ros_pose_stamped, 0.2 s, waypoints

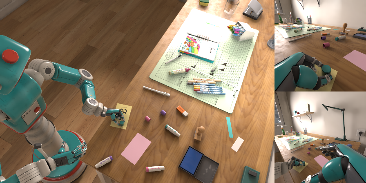R 381 -47 203, -23 84 -49, 92 35 16, 63, tips 10 -8 81, 14 69 82, 3 70 83, -8 70 80, -19 69 68. L 432 180 18, 74 -27 -61, -34 -94 0, 9, tips 12 -16 82, 11 -42 83, 4 -29 46, -7 -27 41, -14 -26 37. Camera 680 -189 948, -24 50 -83, 88 47 3
right_pose: {position: {x: 0.3806, y: -0.0468, z: 0.2034}, orientation: {x: -0.455, y: -0.734, z: -0.341, w: 0.371}}
right_gripper: {position: 0.0634}
right_thumb: {thumb_x: 0.0098, thumb_y: -0.0076, thumb_z: 0.0813}
right_index: {index_x: 0.0139, index_y: 0.0694, index_z: 0.0821}
right_middle: {middle_x: 0.0026, middle_y: 0.0698, middle_z: 0.0827}
right_ring: {ring_x: -0.0083, ring_y: 0.0701, ring_z: 0.0803}
right_little: {little_x: -0.0186, little_y: 0.0686, little_z: 0.0676}
left_pose: {position: {x: 0.4321, y: 0.1798, z: 0.0180}, orientation: {x: 0.884, y: -0.155, z: 0.434, w: 0.076}}
left_gripper: {position: 0.0092}
left_thumb: {thumb_x: 0.0116, thumb_y: -0.0162, thumb_z: 0.0825}
left_index: {index_x: 0.0106, index_y: -0.0416, index_z: 0.0835}
left_middle: {middle_x: 0.0039, middle_y: -0.0289, middle_z: 0.0459}
left_ring: {ring_x: -0.0066, ring_y: -0.0266, ring_z: 0.0409}
left_little: {little_x: -0.0144, little_y: -0.0264, little_z: 0.0365}

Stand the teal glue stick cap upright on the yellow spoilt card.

right_pose: {position: {x: 0.3806, y: -0.0466, z: 0.2034}, orientation: {x: -0.454, y: -0.734, z: -0.342, w: 0.371}}
left_pose: {position: {x: 0.4320, y: 0.1800, z: 0.0173}, orientation: {x: 0.885, y: -0.151, z: 0.434, w: 0.074}}
left_gripper: {position: 0.0108}
left_thumb: {thumb_x: 0.0116, thumb_y: -0.0142, thumb_z: 0.0825}
left_index: {index_x: 0.0106, index_y: -0.0436, index_z: 0.0835}
left_middle: {middle_x: 0.0038, middle_y: -0.0288, middle_z: 0.0462}
left_ring: {ring_x: -0.0067, ring_y: -0.0267, ring_z: 0.0414}
left_little: {little_x: -0.0143, little_y: -0.0264, little_z: 0.0364}
